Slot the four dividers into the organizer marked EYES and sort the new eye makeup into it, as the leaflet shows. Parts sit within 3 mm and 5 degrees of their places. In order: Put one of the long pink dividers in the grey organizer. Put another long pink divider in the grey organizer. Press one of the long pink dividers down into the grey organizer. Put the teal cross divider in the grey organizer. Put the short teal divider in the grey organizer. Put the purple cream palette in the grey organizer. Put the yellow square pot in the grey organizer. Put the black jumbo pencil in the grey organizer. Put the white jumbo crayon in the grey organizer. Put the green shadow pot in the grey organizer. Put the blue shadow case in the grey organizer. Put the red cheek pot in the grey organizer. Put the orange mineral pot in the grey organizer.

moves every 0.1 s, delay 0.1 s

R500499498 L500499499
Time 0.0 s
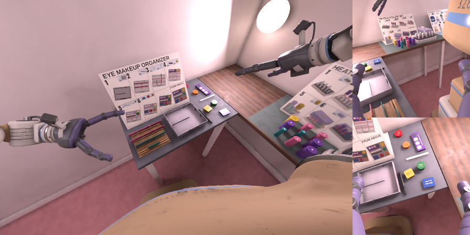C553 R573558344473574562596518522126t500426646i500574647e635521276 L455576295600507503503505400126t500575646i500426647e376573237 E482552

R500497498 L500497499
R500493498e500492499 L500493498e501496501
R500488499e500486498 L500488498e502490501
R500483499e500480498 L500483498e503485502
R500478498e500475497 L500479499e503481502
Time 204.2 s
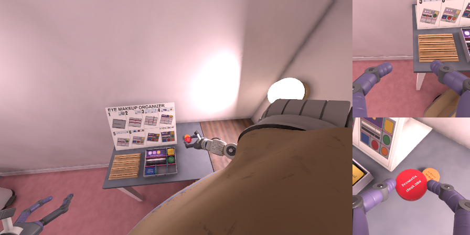C548 R520667347448565556573500568041t500471646i500529646e601591290 L398622266492564576599500510052t500534646i500466646e394579157 E459548

R467500458501496501500
R461501461501496501500
R459502463500497500500
R458502463500496500500e472519480
R459502463500496500500e471516480
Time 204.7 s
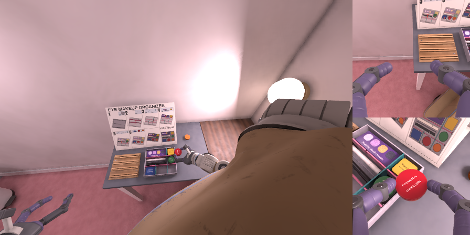C548 R503668329445564553569500572041t500471646i500529646e593598279 L398622267492564576599500510052t500534646i500466646e394579157 E459548

R461501464500496500500e471514480
R463501466499497501500e471512480
R467501471500497501500e474509483
R475501477e478506487
R484500485500498500500
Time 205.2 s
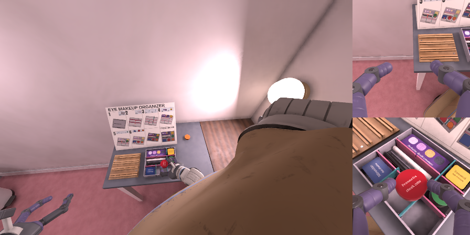C548 R484670312441564550565500576041t500471646i500529646e578605269 L398622267492564576599500510052t500534646i500466646e394579157 E459548

R492499492
hold
R501499499
hold
hold
R501501500498500498500
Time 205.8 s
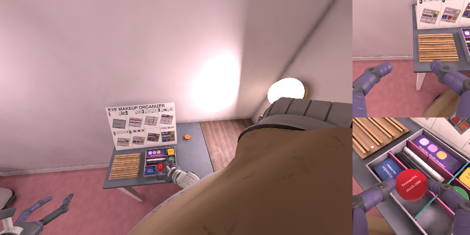C548 R480670309441564549564500577041t500471646i500529646e574606267 L398622267492564576599500510052t500534646i500466646e394579157 E459548

R501503501496500495500
R500506501493500492500
R500507501491500490500
R500507500491500489500
R500506500493500491500
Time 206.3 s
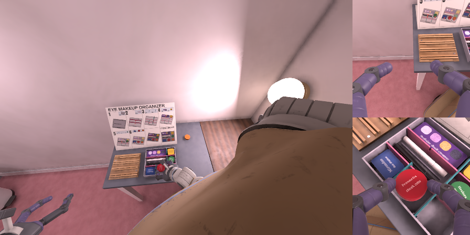C548 R480673309449575542564500577041t500471646i500529646e571607268 L398623267492564576599500510052t500534646i500466646e394579157 E459548

R501507500495500494500
R502508501t500507498i500490498
Rt500502500i500497500
R501501500t500499500i500501500
Rt500497500i500503500
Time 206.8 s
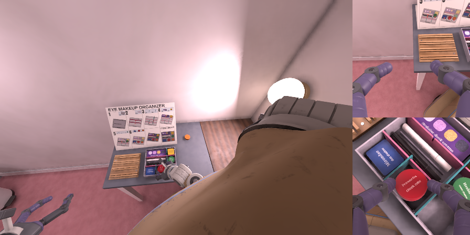C548 R480677309455581537564500577042t500471646i500529647e567608269 L398622266492564576599500510052t500534646i500466646e394579157 E459548

Rt500495500i500505500
hold
Ri500502500
Rt500498500i500501500
Rt500498500
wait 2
R504491501
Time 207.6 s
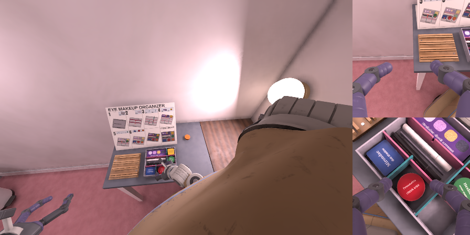C548 R480677309455581537564500577052t500465646i500534647e567608269 L398622267492564576599500510052t500534646i500466646e394579157 E459548

R509483504
R522483512501500501500
R535489521502500502500e536491513
R545493527502500503500e545486519
R550494530502500503500e548480522
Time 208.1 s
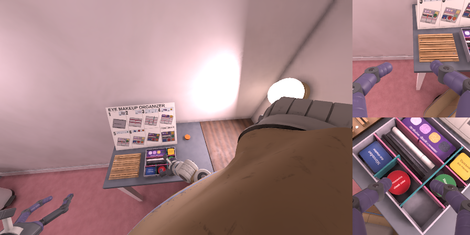C548 R488671314454580538564500577053t500465646i500534647e576606272 L399622267492564576599500510052t500534646i500466646e395579157 E459548

R551494529502500503500e545476522
R551494529502500503500e543473523
R551495530502500503500e540470524
R550495531503500503500e534469523
R547496534503500503500e527470523
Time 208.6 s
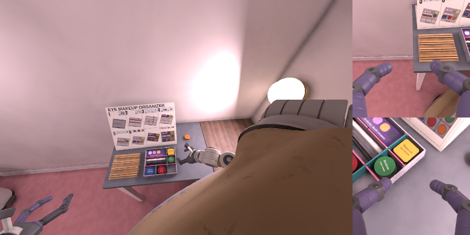C548 R513668329450576541564500577053t500465646i500534647e599593283 L398622266492564576599500510052t500534646i500466646e394579157 E459548

R541497539503500504500e519475523
R522499546504500505500e504490523
R505502552505501505500
R492503551505501505500
R487504543504500504500
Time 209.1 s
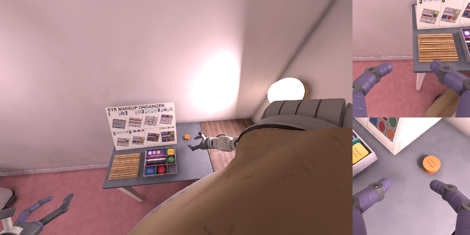C548 R528668351445570546564500577053t500465646i500534647e605585295 L398622266492564576599500510052t500534646i500466646e394579157 E459548

R488503534503500503500
R492501522502500502500
R496499510
hold
hold
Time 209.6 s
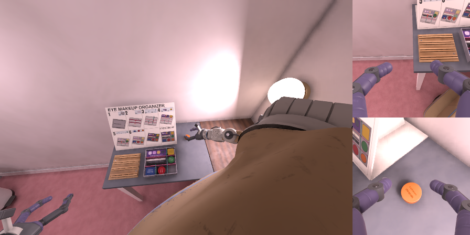C548 R523670366441564549564500577053t500465646i500534647e597590301 L398622266492564576599500510052t500534646i500466646e394579157 E459548

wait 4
R500499499
hold
hold
R500498500
R500499500
R500505500
R500512499
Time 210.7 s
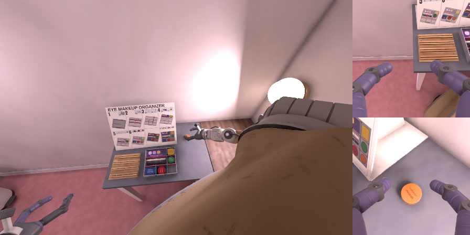C548 R523670367441565549564500577053t500465646i500534647e597591301 L398622266492564576599500510052t500534646i500466646e394579157 E459548

R500517499
R500520499
R500519499
R500516500
R500513499
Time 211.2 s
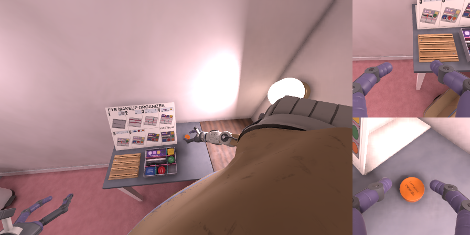C548 R523679367441564549564500577053t500465646i500534647e591595301 L398622266492564576599500510052t500534646i500466646e394579157 E459548

R500509499
hold
hold
R501499499
Rt500505500i500495500
hold
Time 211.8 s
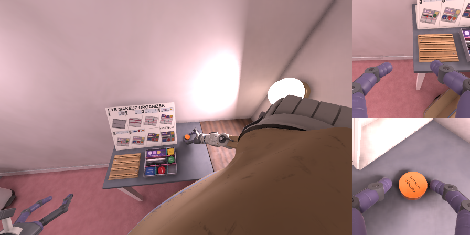C548 R523683367441564549564500577053t500465646i500534647e588597301 L398622266492564576599500510052t500534646i500466646e394579157 E459548

Rt500505500i500495500
Rt500505500i500495500
Rt500505500i500495500
Rt500505500i500495500
Rt500505500i500495500
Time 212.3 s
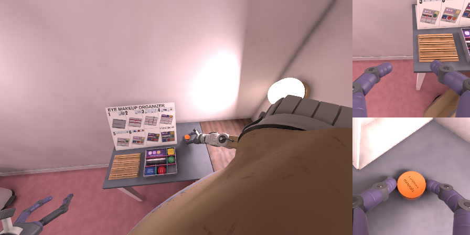C548 R523683367441565549564500577039t500472646i500527647e588597301 L398622266492564576599500510052t500534646i500466646e394579157 E459548

Rt500503499i500496499
Rt500506498i500491497
Rt500509497i500486495
R500498499
R500490499i500486496
R501480499i500487497
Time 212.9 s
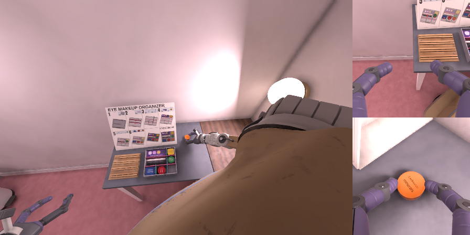C548 R523682367442565549564500577035t500474646i500525646e589597301 L398622266492564576599500510052t500534646i500466646e394579157 E459548

R502472497e520486500
R503470492e523484499
R508474479501500501500e525484490
R513483464
R515488452
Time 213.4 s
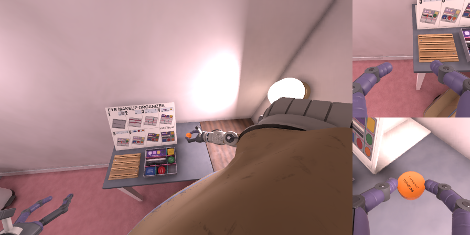C548 R525670361441564549564500577035t500474646i500525646e598591299 L398622266492564576599500510052t500534646i500466646e394579156 E459548

R513491446
R500493444
R484497447
R469500452
R461502459e480520473
